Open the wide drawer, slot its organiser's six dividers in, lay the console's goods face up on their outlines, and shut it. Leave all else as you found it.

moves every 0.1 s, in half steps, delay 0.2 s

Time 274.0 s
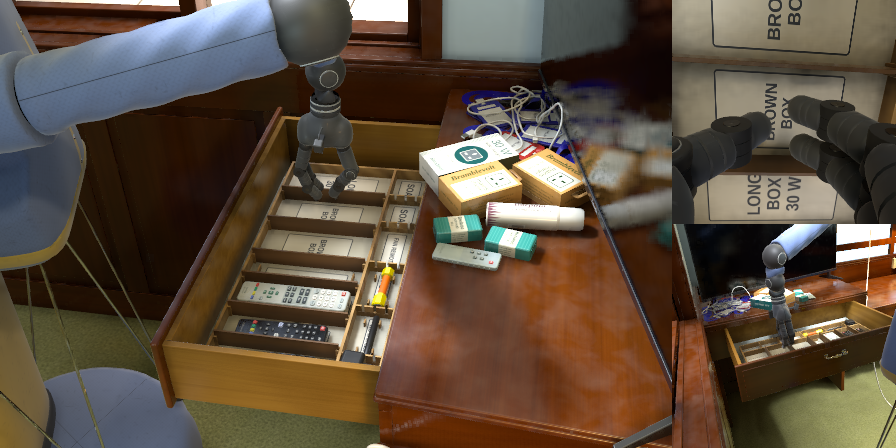C538 R476760621491600496403492522009t500481677i515510679m485514678e481625527

Rt500505500m500494500
R498486502t500505500
R498466502500498498500t500505500
R503444495500492498500t500493500i500511500m500511500
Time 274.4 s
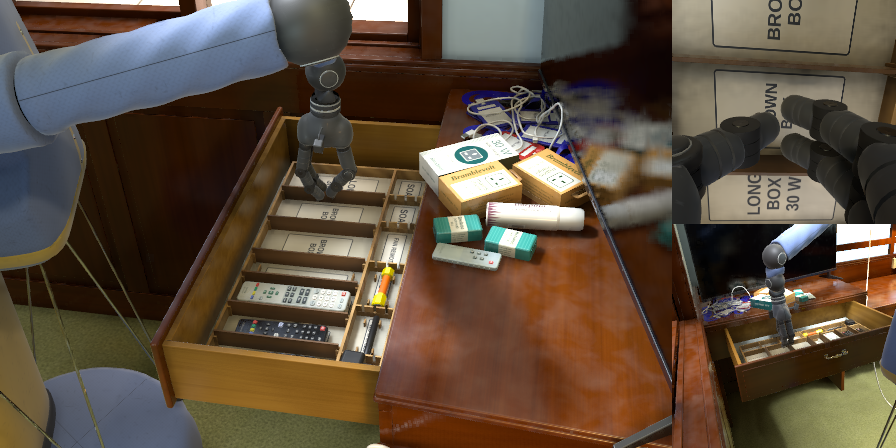C538 R476760621491600496403492522000t500486677i515507678m485508678e481625527

R512426482500486500500t500485500i500519500m500519500
R528426461502478500500
R543444437502468500500e483450441
R557460422502462498500e482458437
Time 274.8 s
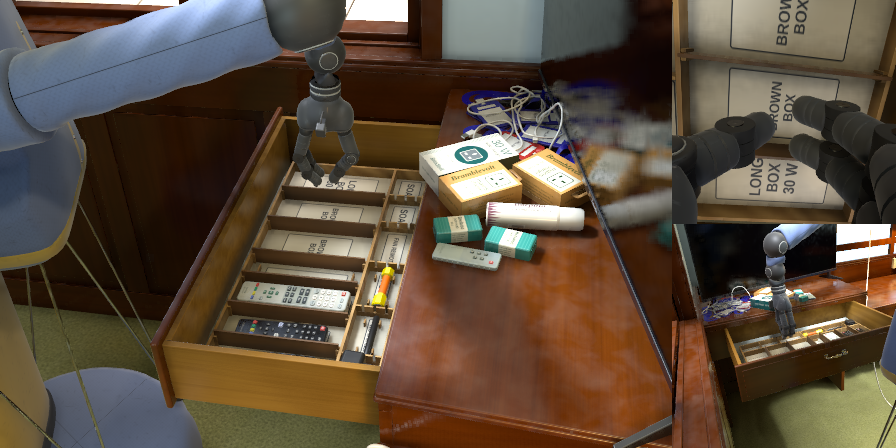C538 R479746617493600497401493512023t500476677i515522678m485521678e479615521

R561464419502462498500e481462435
R560466418500462498500
R560466418500462498500
R559466420502462498500
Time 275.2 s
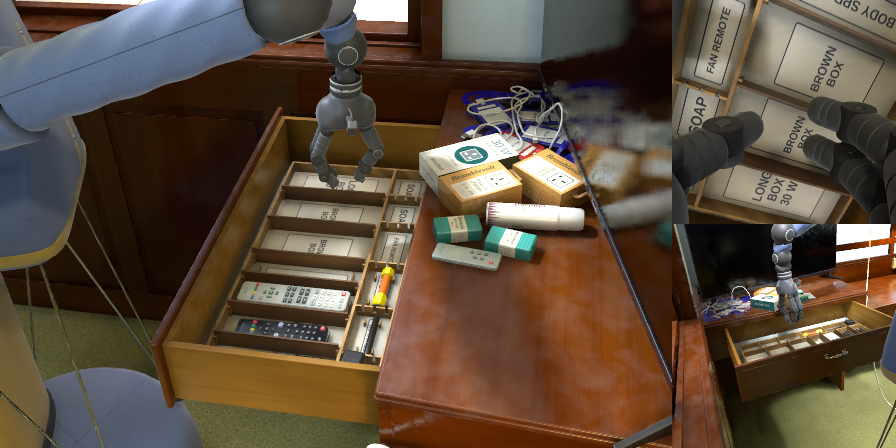C538 R490740603494600497401494488030t500473677i515526679m485526678e476608510

R560466418502462498500
R560466418500462498500e476470448
R558466418500462498500e475470454
R559464420501462496500e475474452
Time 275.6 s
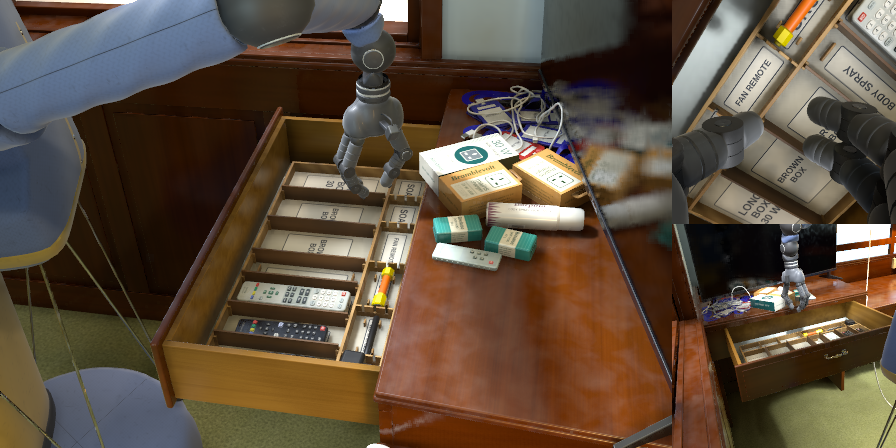C538 R505733583496600497409495458030t500473677i515526679m485526678e470600493

R560466418501462496500e477484451
R560466418500462498500e485508442
R560468418500462498500e487514444
R560466418502462498500e483500456
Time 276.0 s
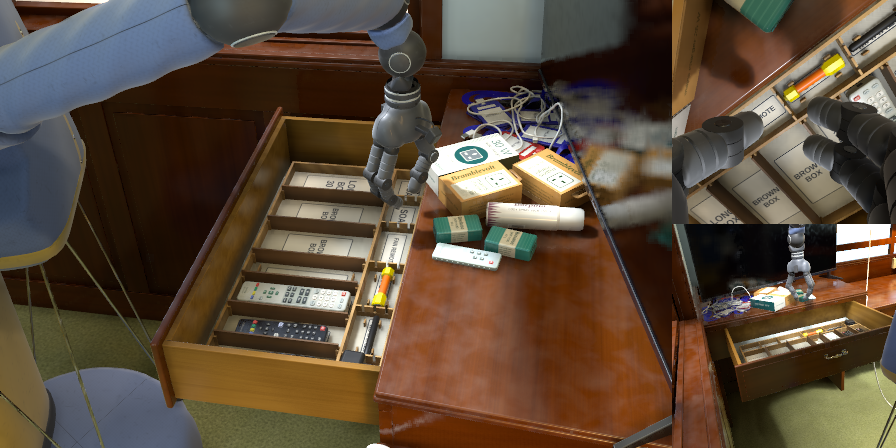C538 R518726566498600498424497435030t500473677i515526679m485526678e464596482

R560464418500462498500
R557470420501462496500e487506463
R557484422501462496500e494526458
R548510432500468498500e502532470
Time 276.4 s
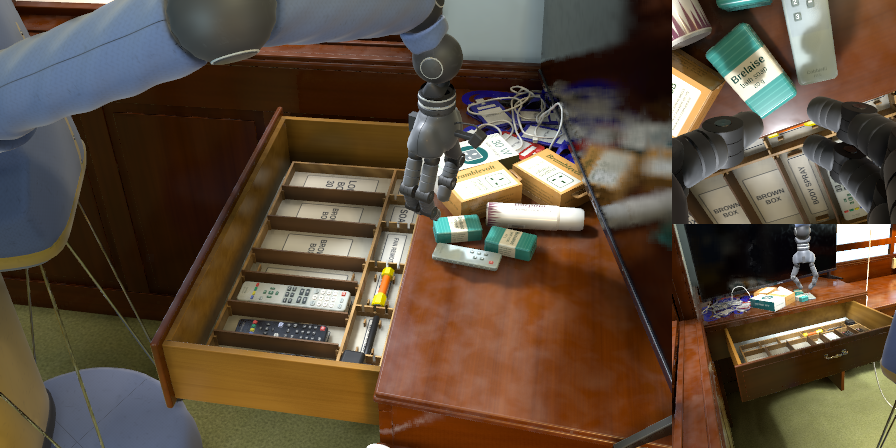C538 R531720549499600500445499416030t500473677i515526679m485526678e460595472

R534538454500476498500e511538484
R519550479500484498500e517554485
R506548493498490498500e517558485
R500532500
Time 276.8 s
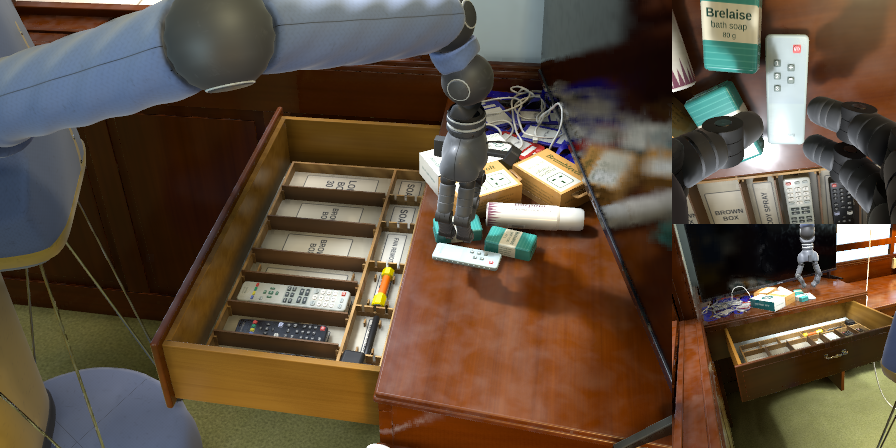C538 R539725538500600501460500408030t500473677i515526679m485526678e461600468

hold
hold
hold
hold
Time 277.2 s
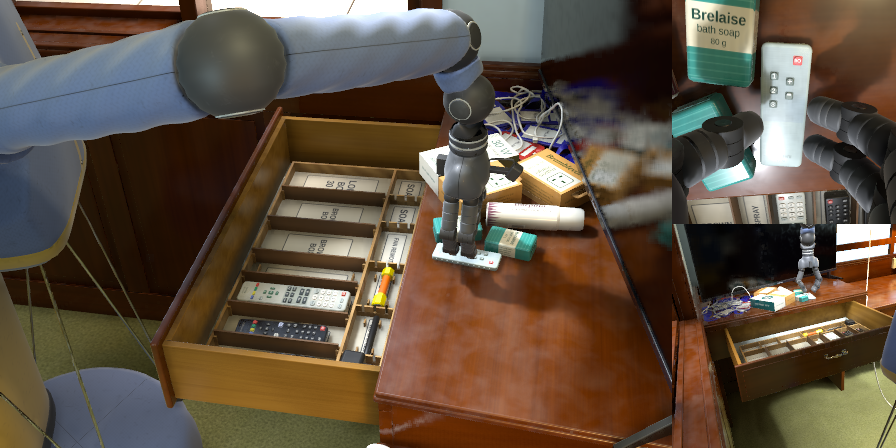C538 R539731537500600500463500407030t500473677i515526679m485526678e463607466

R498500500
R498504500
R500506502500498500500
R500508502
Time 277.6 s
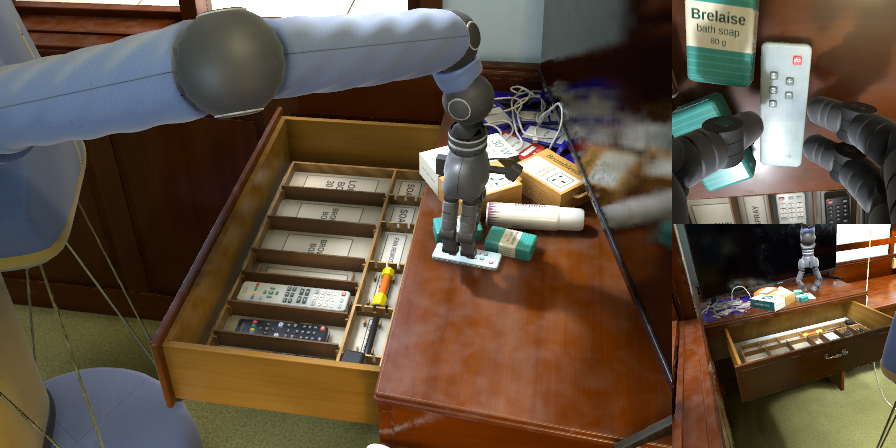C538 R539731537500600500463500407030t500473677i515526679m485526678e463607466

R500508502
R498508502500498500500
R498506502
R498508502
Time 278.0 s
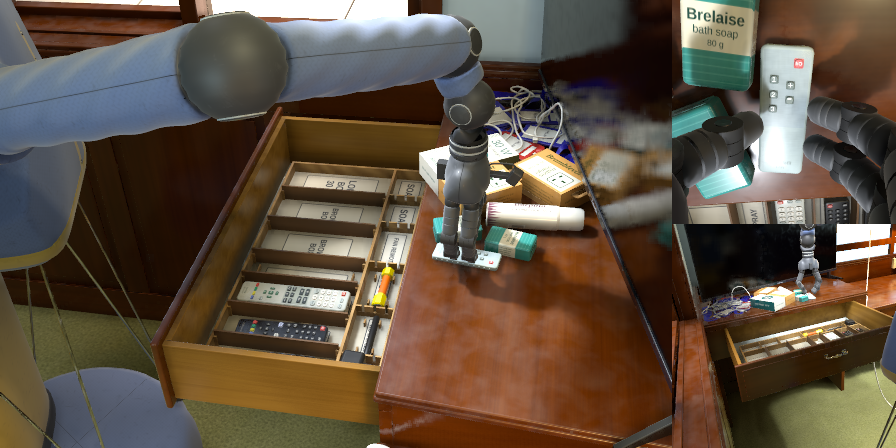C538 R540734537500600500464500407030t500473677i515526679m485526678e463609466

R497508504
R497508504
R498506502
R498506502
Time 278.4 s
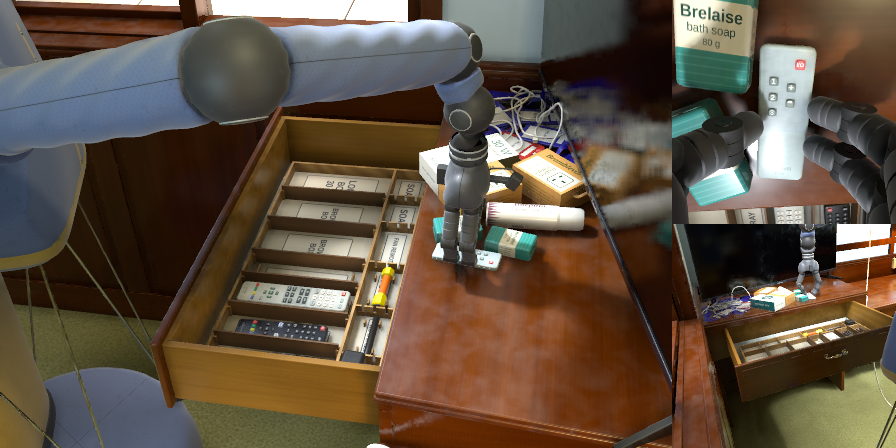C538 R539736537500600500465500406030t500473677i515526679m485526678e464610466

R498496502
hold
hold
hold
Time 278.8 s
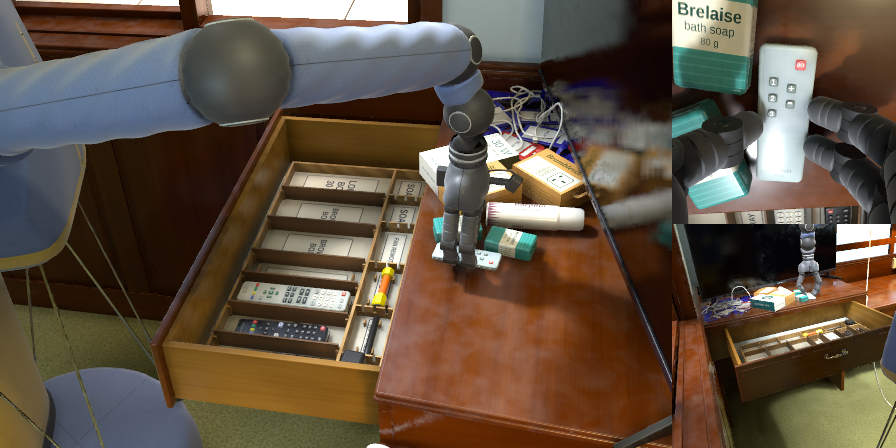C538 R539736537500600500465500406030t500473677i515526678m485526678e464610466

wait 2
Rt500501500i500498500m500498500
R500498502t500505500i500494500m500494500
hold
Rt500505500i500499500m500499500
Rt500506500
Rt500506500i500501499
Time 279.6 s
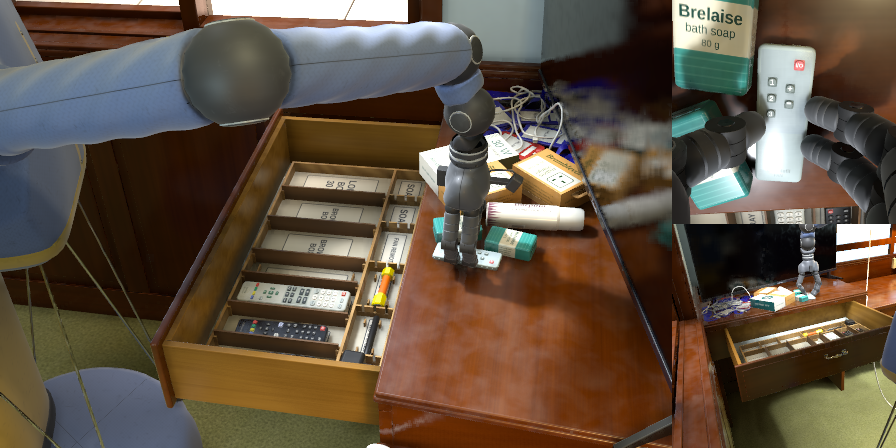C538 R540736537500600500465500406025t500476677i515523679m485523679e464610466

hold
Rt500506500
Rt500506500
R496500501500500502500t500501499m500498499
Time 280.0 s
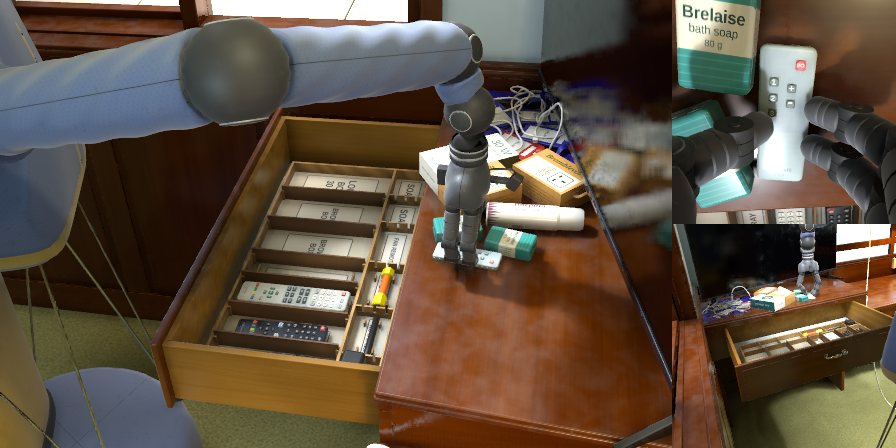C538 R540736538500600501465501406019t500482677i515524678m485524679e464610466

Rt500503498i500497499m500495498
Rt500506497i500494499m500492498
Rt500508497i500493498m500492498
hold
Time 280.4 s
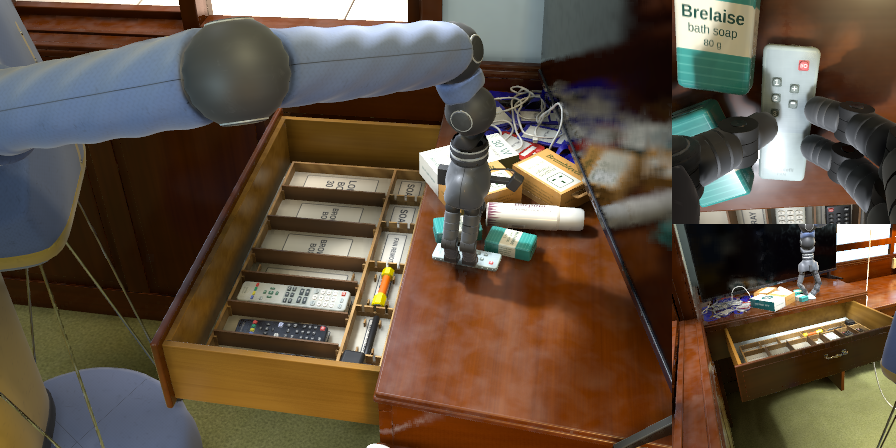C538 R540736538500600500465500406017t500483677i515523678m485523678e464610466

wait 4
R498486502
R498470502500502500500
R495446503500504498500
R493432505500508498500
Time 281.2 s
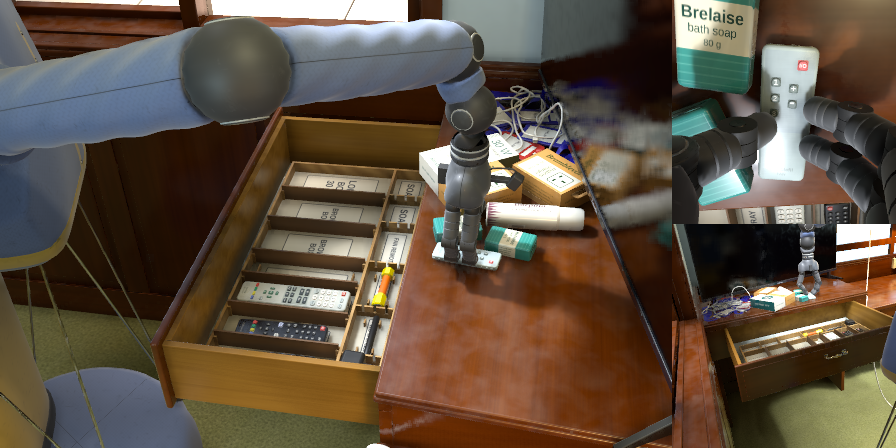C538 R540735538499600500465500406017t500483677i515523678m485523678e464610466

R486438518500518498500
R479458534502526498500
R472482547503532496500
R469498553503536496500
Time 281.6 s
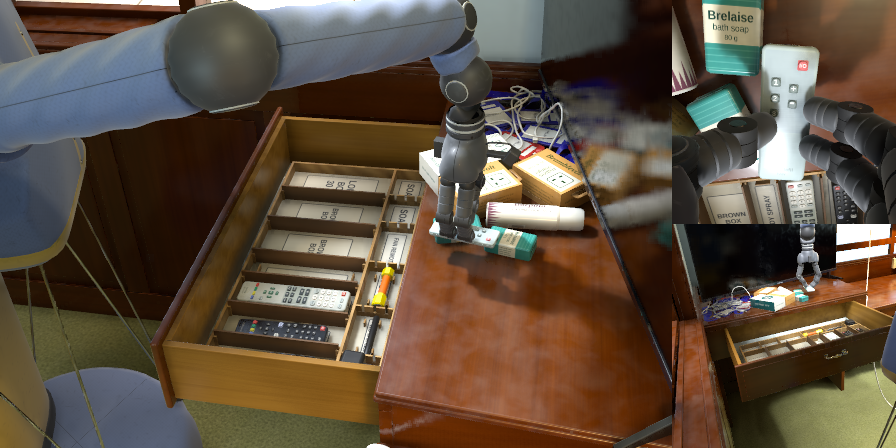C538 R538723540501600501456501410017t500483677i515523678m485523678e461605465

R466506554501536496500e510510512
R466506556503536496500e511510515
R464506558503536496500
R466506556503536496500
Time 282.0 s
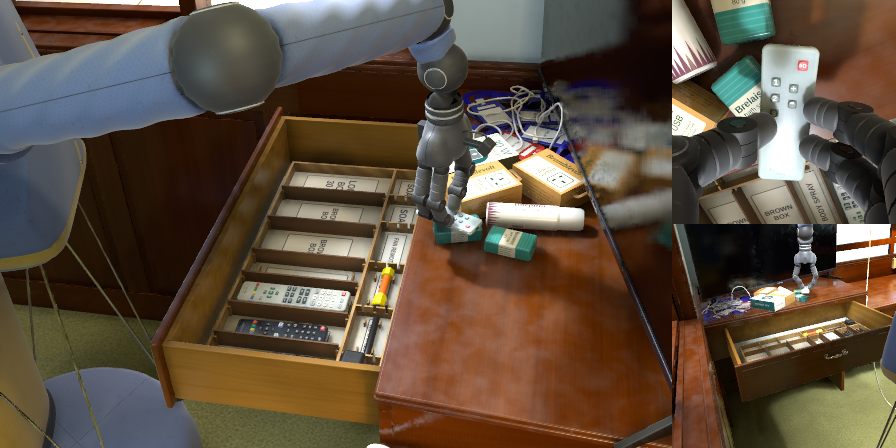C538 R531723552505600502432505426017t500483677i515523678m485523678e462606467

R466508554503536496500
R466508556503536496500
R466506554503536496500
R466506556503536496500e515508528
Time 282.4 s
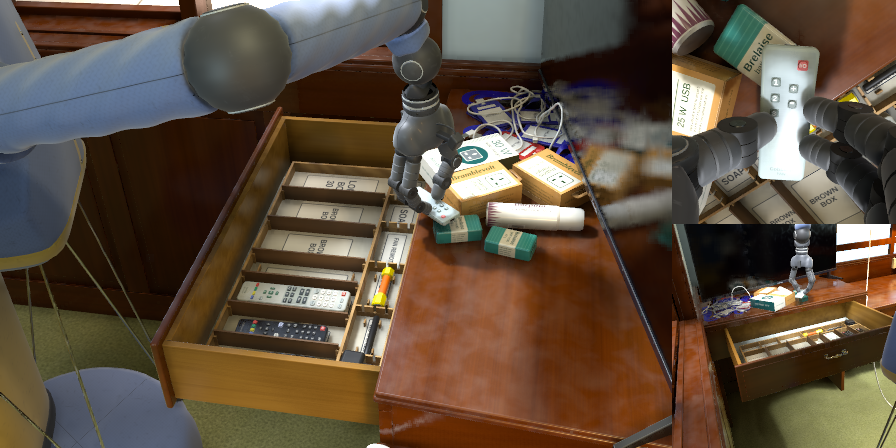C538 R525725561508600502417507444017t500483677i515523678m485523678e464608469

R465508554503536496500
R465506554503536495500
R466508554503536495500
R466512554503536496500e514492550
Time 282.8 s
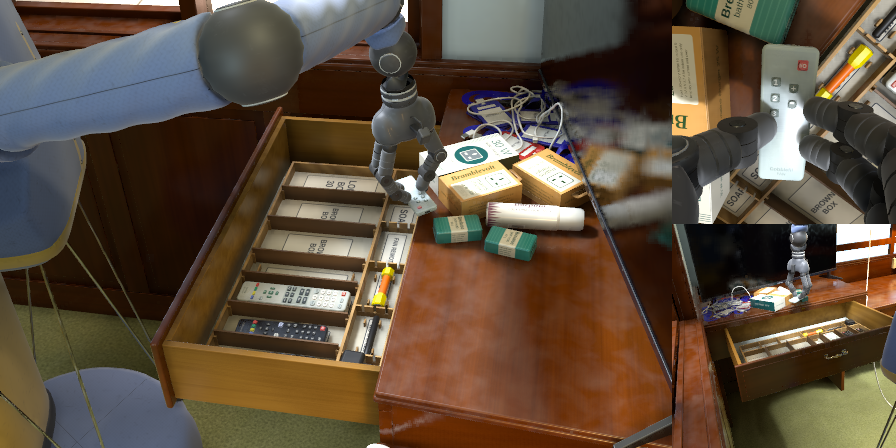C538 R519727572511599501406511468017t500483677i515523678m485523678e467609475

R466520554503536496500e512480560
R466528554501536496500e517496557
R467548552503536496500e526528554
R472570547503534496500
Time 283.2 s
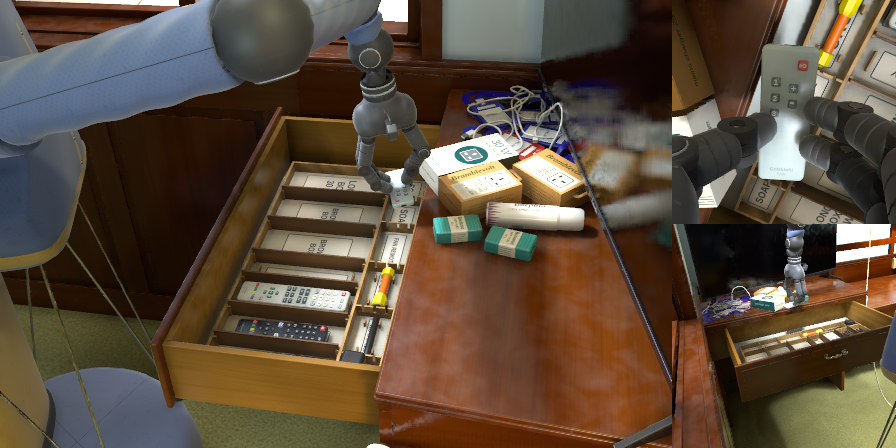C538 R512730584515599499401515493017t500483677i515523678m485523678e470608485

R476588538503528496500
R482596529501522496500
R488596518500514498500e524566531
R492590511500508498500
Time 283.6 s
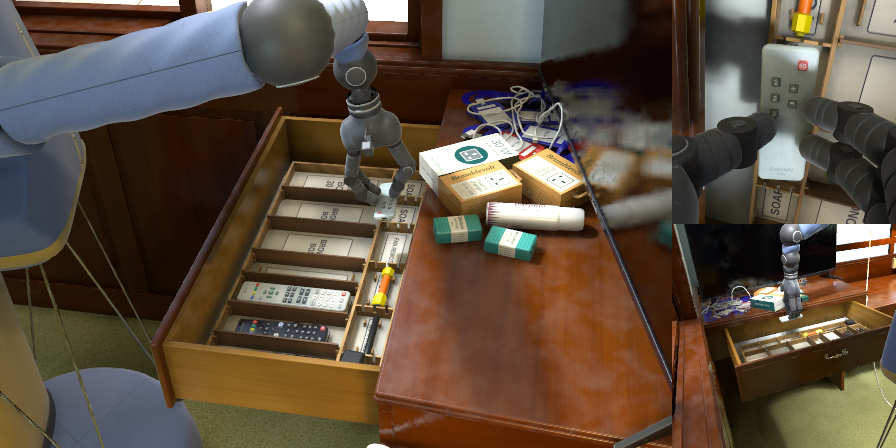C538 R507749593517599497403517518017t500483677i515523678m485523678e477619498

R497568505e514564501
R498546502e510556492
R498522500
hold
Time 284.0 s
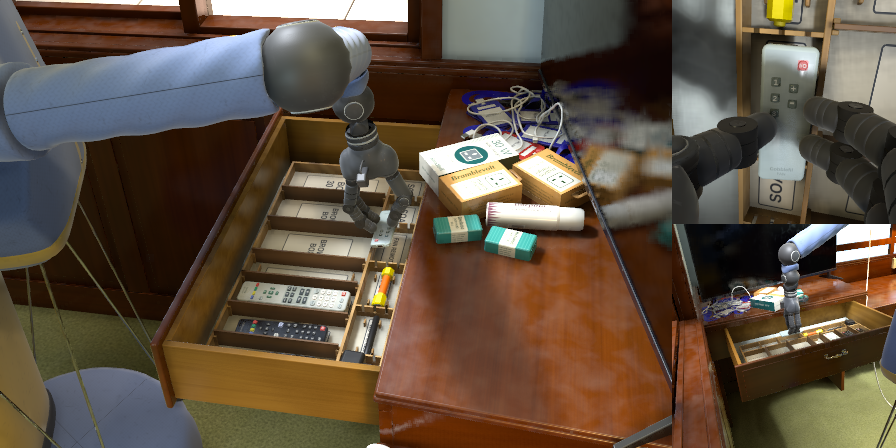C538 R506763595517598496404517521017t500483677i515523678m485523678e480629501

hold
hold
hold
R502500500
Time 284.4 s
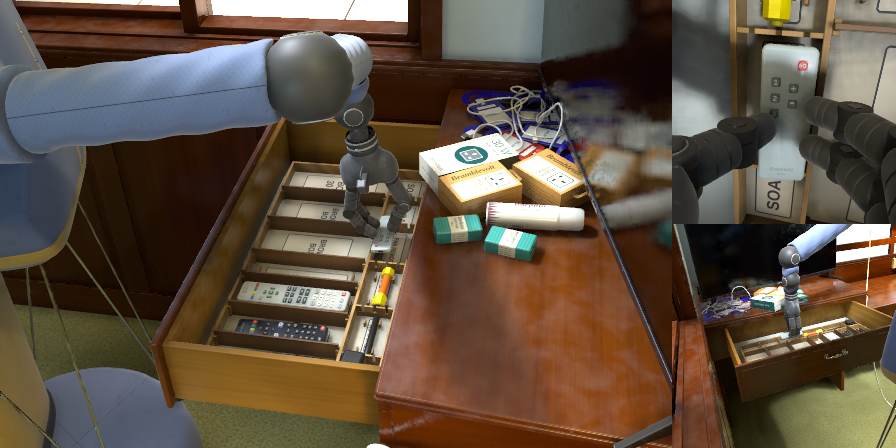C538 R506765594517598496404518521017t500483677i515523678m485523678e481632501

R506502501
R508504502
R508504502
R506504501
R504504501
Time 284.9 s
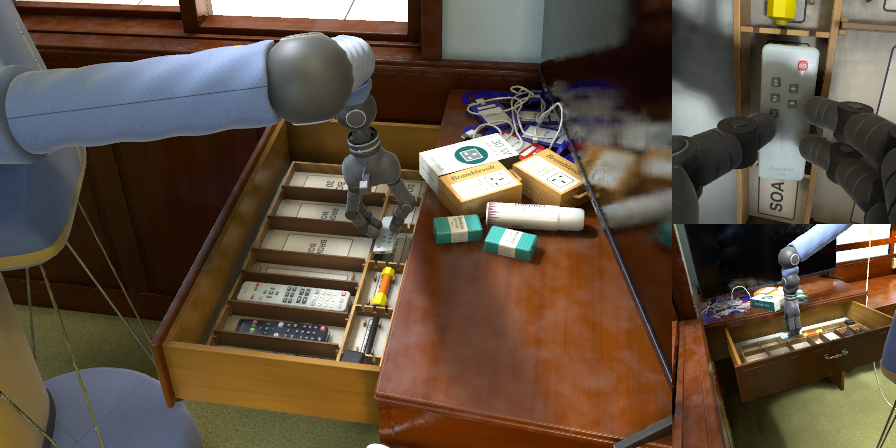C538 R507766594517598496404518521017t500483677i515523678m485523678e481633501

R502506500
R502506502
R502508502
R500508502
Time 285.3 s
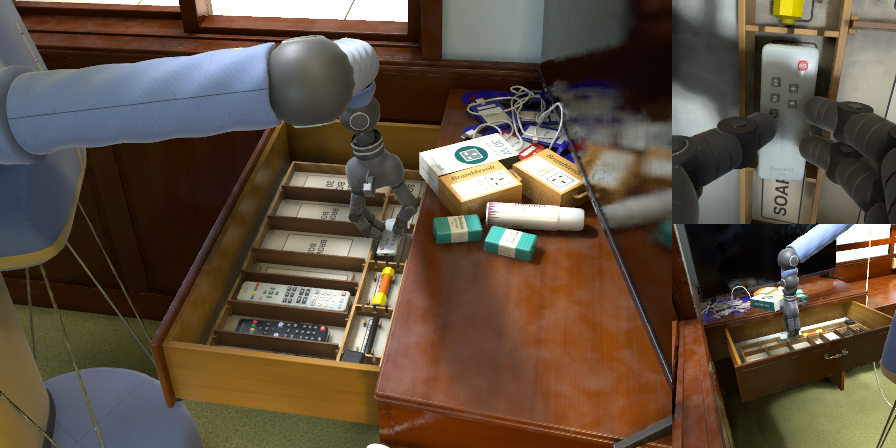C538 R508768594517598496404518521017t500483677i515523678m485523678e481634501

R498508502
R498506502
R500508502
R500508502
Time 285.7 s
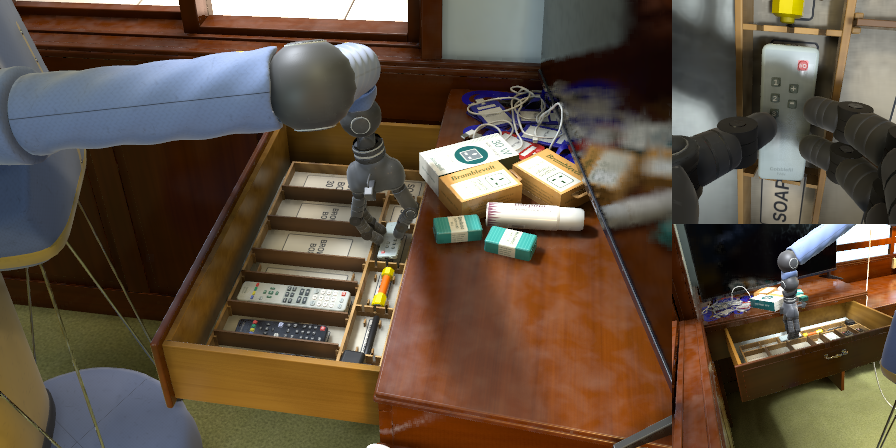C538 R509770594517598496404518521017t500483677i515523678m485523678e482636502

R498508502
R498508502
R498496502
hold
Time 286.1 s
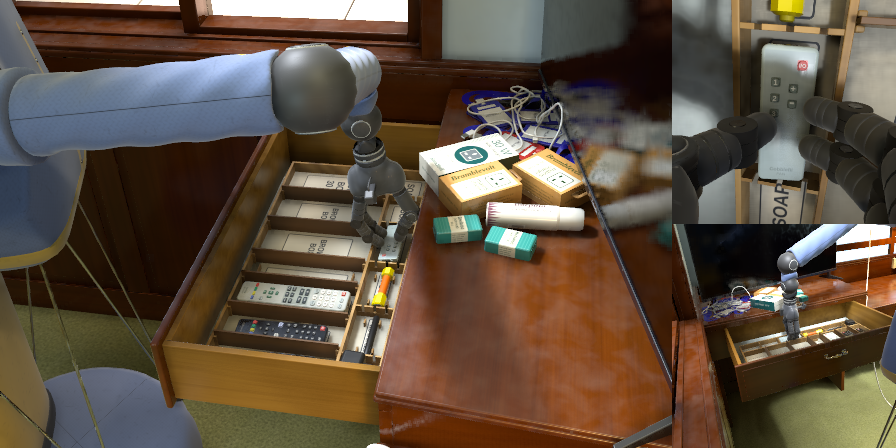C538 R509772594517598496404518521017t500483677i515522678m485522678e482637502

hold
hold
hold
hold
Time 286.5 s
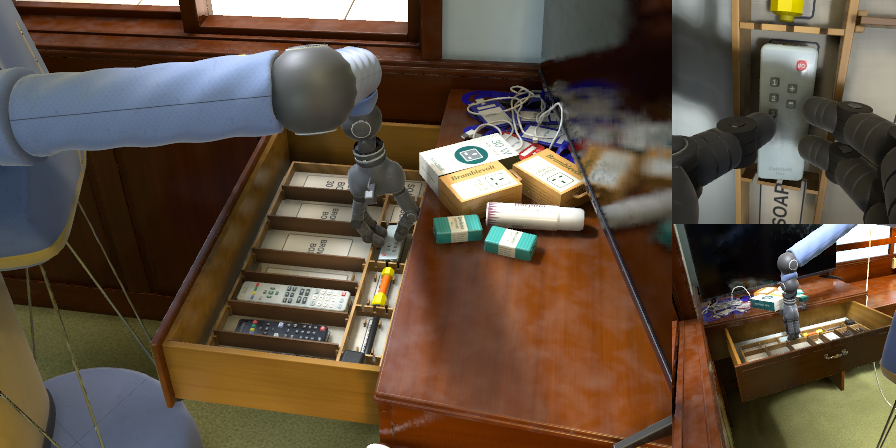C538 R509772594517598496404518521017t500483677i515522678m485522678e482637502

Rt500508496m500494498
R498496500500498502500t500502498i500497499m500497499
Rt500495499i500500501m500500499
R498494502t500493500i500501500m500502500
R493484503t500492501i500502501
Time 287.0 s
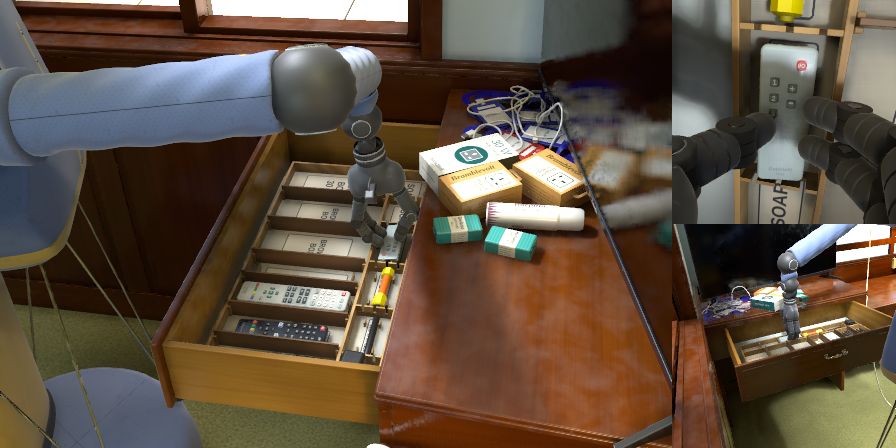C538 R509771594516599496404517520017t500482676i515522677m485522678e482637502

R489470504t500496501
R482462507i500501500
R478454508
R483434505
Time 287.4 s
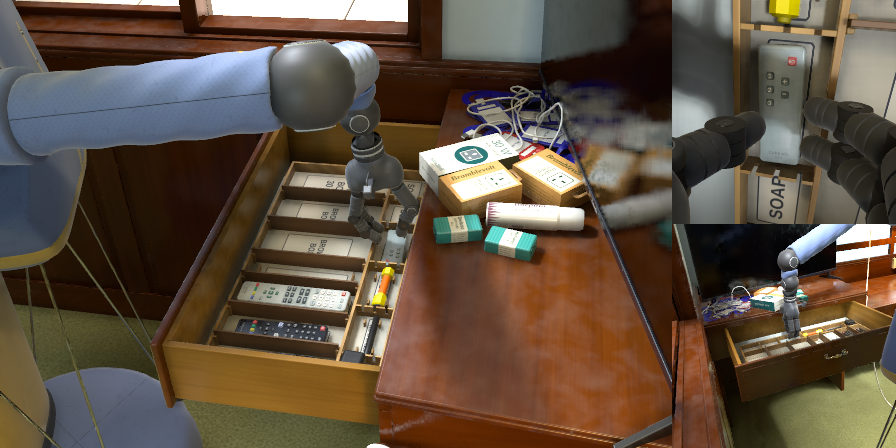C538 R508768595517599497404517520026t500475677i515523678m485523678e481635501

R491412502500498500500e487446491
R498396502e484434491
R498388502498496502500e482432490
R507386495498492502500e478434477
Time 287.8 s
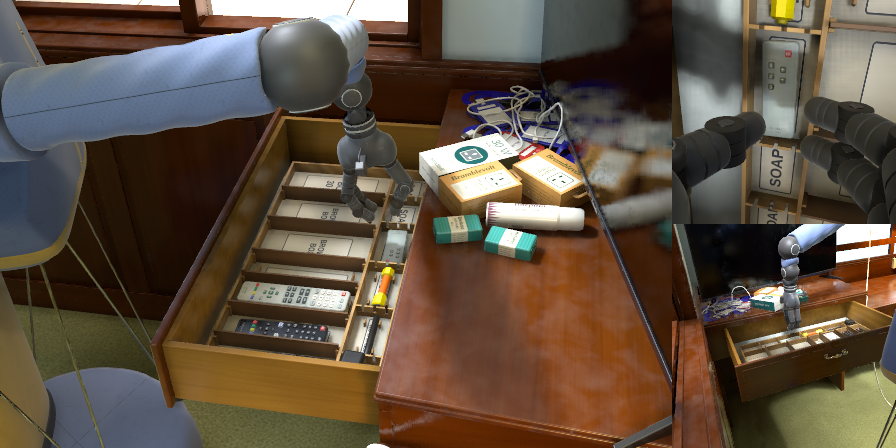C538 R505753595517598497403517519026t500475677i515524678m485524678e480627500

R517390485497484504500t500496500i500504500m500504500e473430472
R533408470497476504500t500494500i500505500m500506500e465418470
R546428456497468505500t500495500i500505500m500505500e466430467
R553452450497464505500e473460460
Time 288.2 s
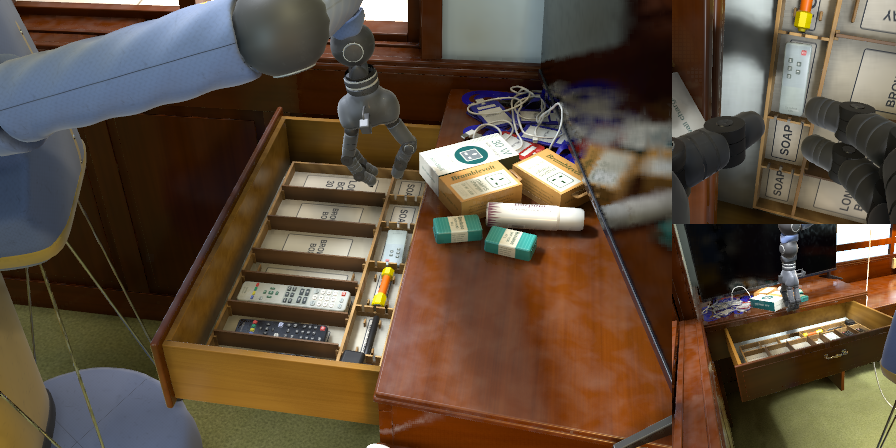C538 R508731593516599497402516511029t500473677i515525678m485525678e475612496

R555472448499464506500e484488458
R556488444497464504500
R556492446497462504500
R555496448497462504500
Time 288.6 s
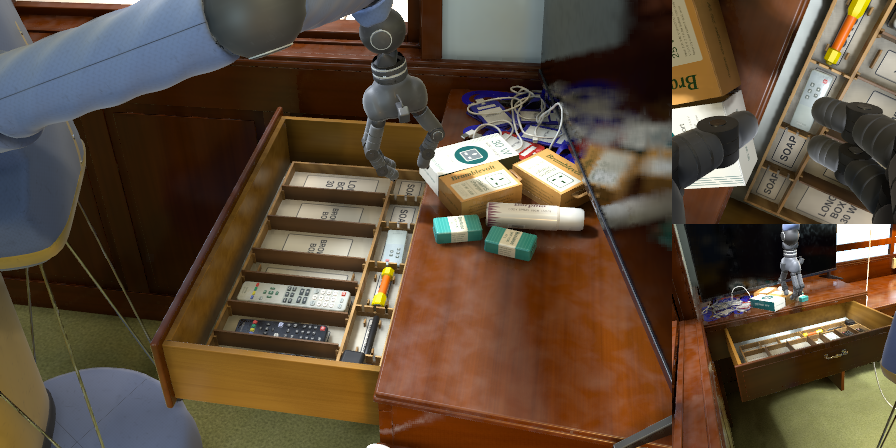C538 R519722582512599500402512486037t500470677i515529678m485529678e469601488

R558494446497462504500e499518475
R556494446497462504500
R556496446497462504500
R556494446497462504500
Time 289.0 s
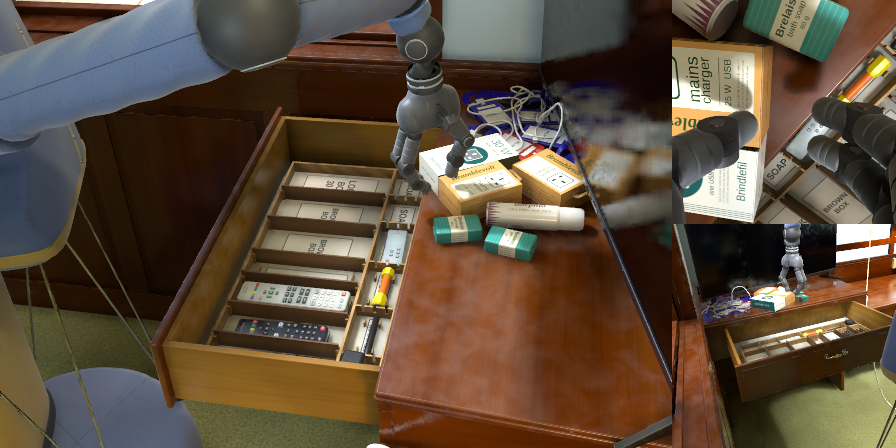C538 R532722569508600501411508456037t500469677i515529678m485529678e467603481

R556494446497464504500
R556494446496464501500
R556494446496462501500
R555492448497462504500
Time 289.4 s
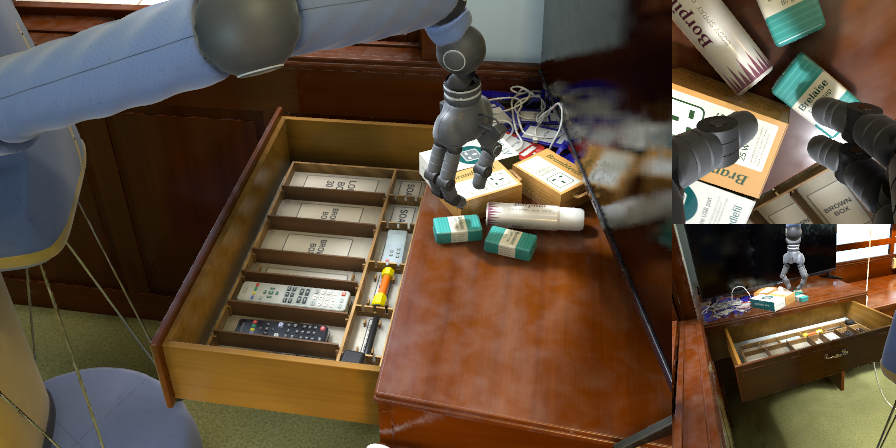C538 R543722559505600502423505436037t500469677i515529678m485529678e467603480

R556494446497462504500
R553500450497464504500
R546506456495466503500
R528516473496476501500e516524520
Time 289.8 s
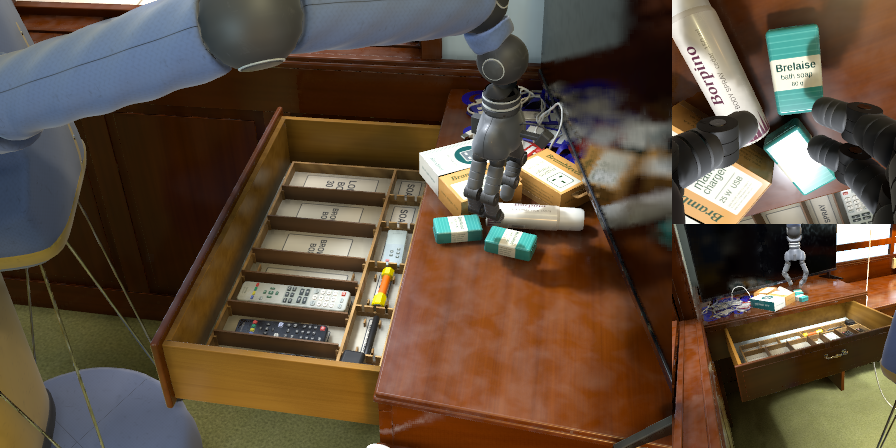C538 R555721548501600501443502418037t500469677i515529678m485529678e467602483

R511522488498488500500e513528507
R501518496
hold
hold
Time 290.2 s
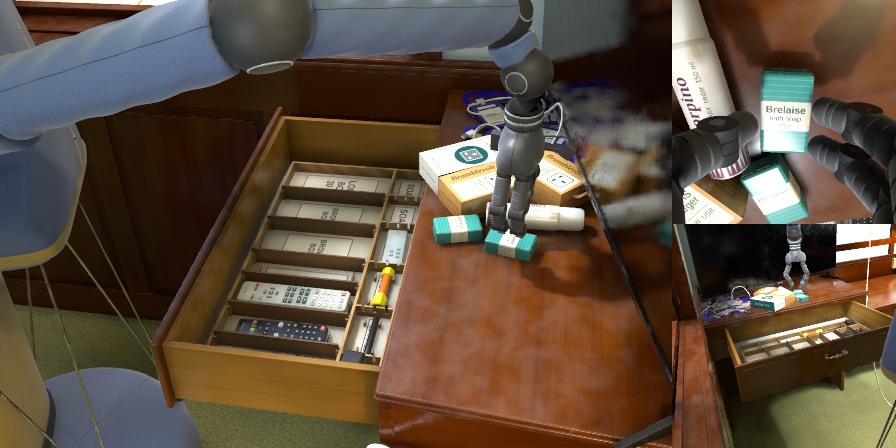C538 R560726542499600500456500410037t500469677i515529678m485529678e470605486

hold
R497498504500498500500
R497502504
R495506503e507524495
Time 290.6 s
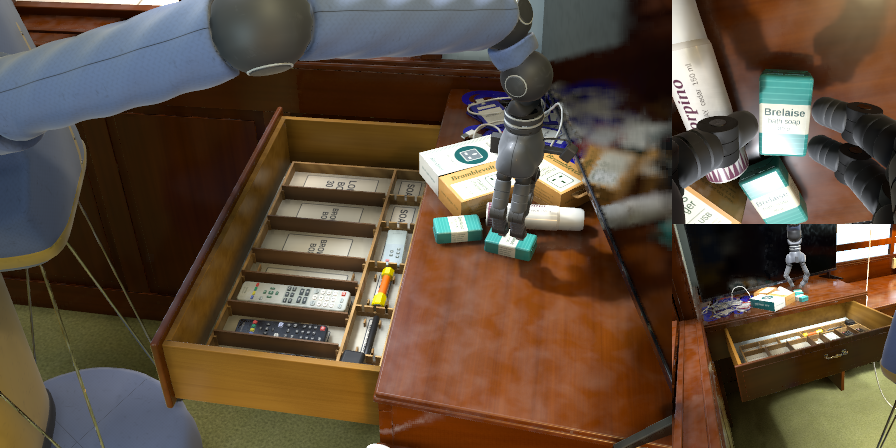C538 R561726542500600500456500410037t500469677i515529678m485529678e470605486

R495508503e508532489
R496508501500498498500e510530492
R496508501e507522495
R493508503
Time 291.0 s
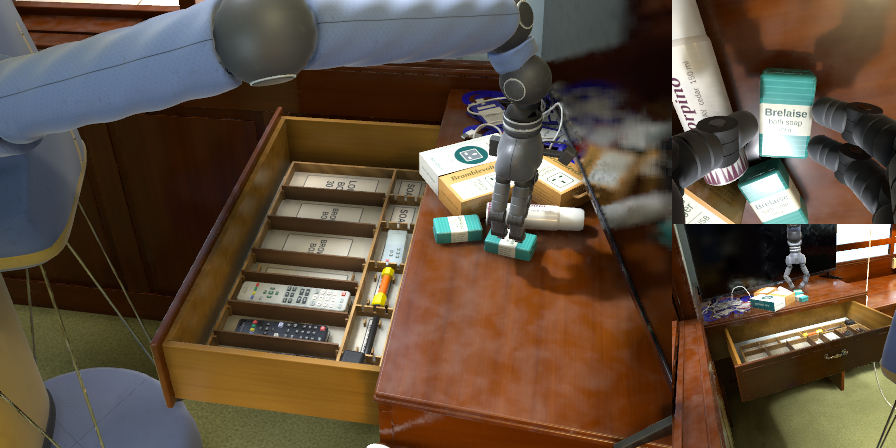C538 R560728543500600500457500410037t500469677i515529678m485529678e471609484

R495506503
R497506504
R498508502
R498508502
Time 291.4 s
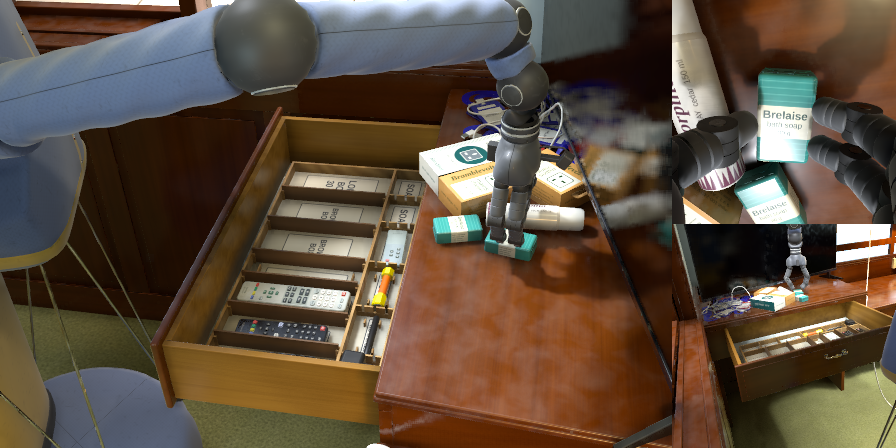C538 R560730543500600500458500409037t500469677i515529678m485529678e471610483

R498508502
R498508502
R498508502
R498496502
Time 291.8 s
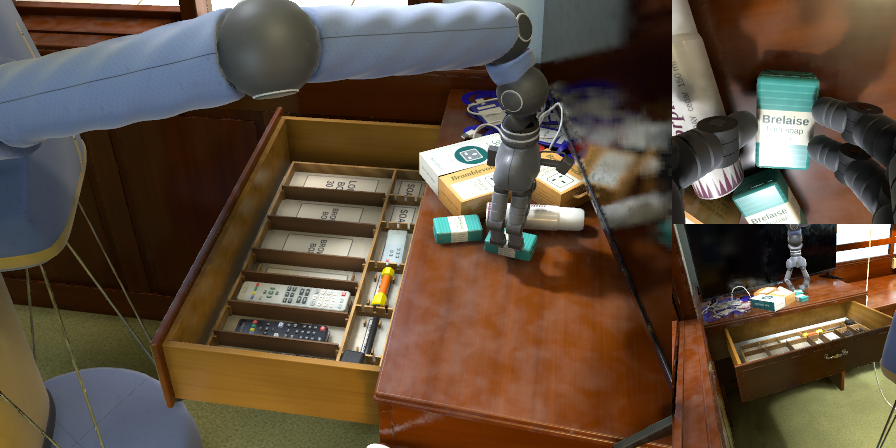C538 R560733543500600500458500409037t500469677i515529678m485529678e471612483

hold
hold
hold
hold
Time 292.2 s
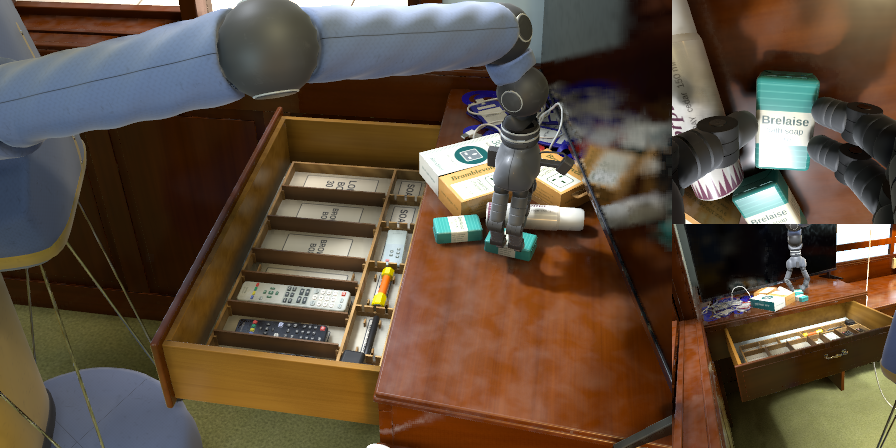C538 R560732543500600500458500409037t500469677i515529678m485529678e471612483

hold
R498496502
R498494502t500505499i500496500m500497500
Rt500506499m500496500
Rt500505500i500495500m500496500
Rt500504500i500496500m500496500
Rt500504500i500495500m500496500
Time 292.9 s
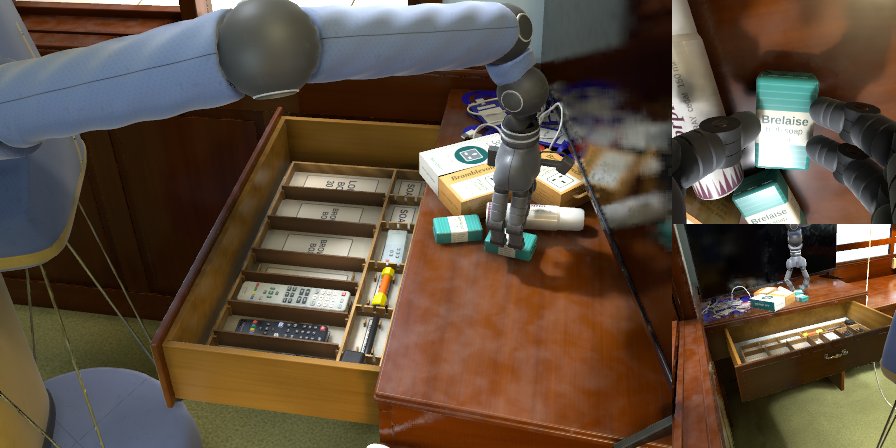C538 R560732543500600500458500409031t500473676i515526678m485527678e471612483

Rt500505500i500495500m500496500
Rt500504500i500495500m500496500
Rt500502499i500498499m500499499
Rt500505498i500496498m500497499
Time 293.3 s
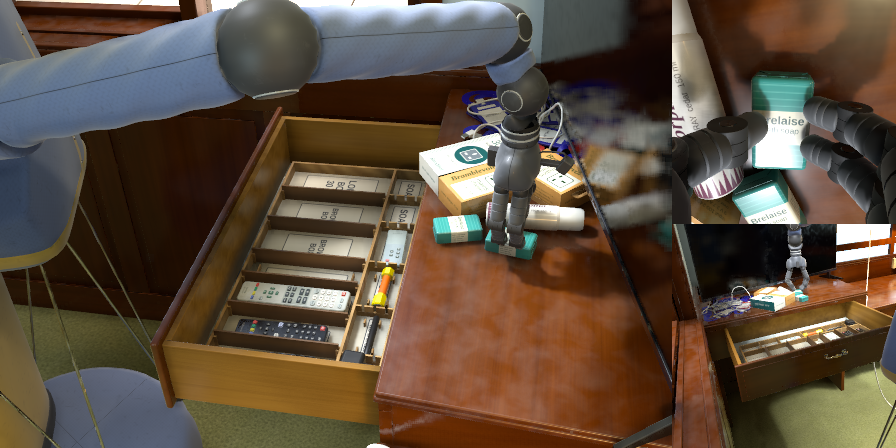C538 R560732543500600500458500409024t500477677i515523678m485523678e471612483

Rt500508497i500494498m500494498
Rt500509497i500493498
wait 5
R498482502
R498466502
R497442504500502500500
R495426505500506500500
R486418520500514498500
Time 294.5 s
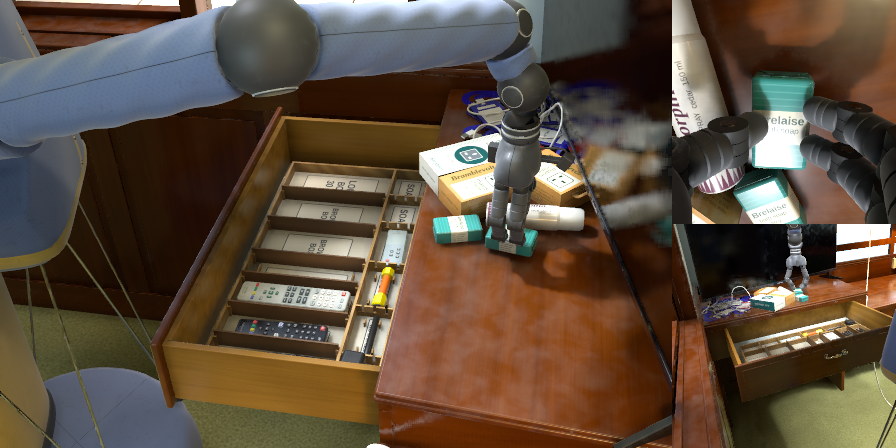C538 R560729543500600500458500409024t500477677i515523678m485523678e471610483

R476426536500522498500
R462454558501528496500
R455484572501534496500
R449502579503536496500e506508509
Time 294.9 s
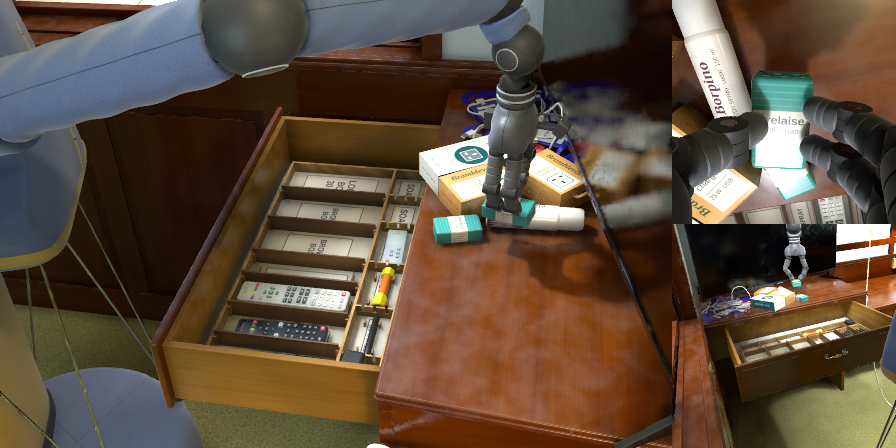C538 R558714546501600501449501414024t500477677i515523678m485523678e468603483

R449504581503536496500
R447504581503536496500
R449504581503536496500e512512521
R449506581503538496500e505490534
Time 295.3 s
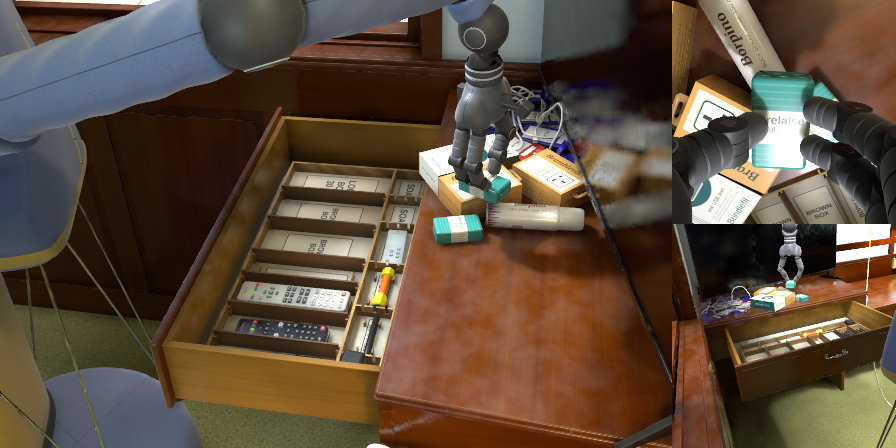C538 R548713561505600501430504429024t500477677i515523678m485523678e468603484

R447506579503538496500e505484538
R447504581503536495500e509498537
R449504579503536495500e513510535
R449506579505536497500e516514542
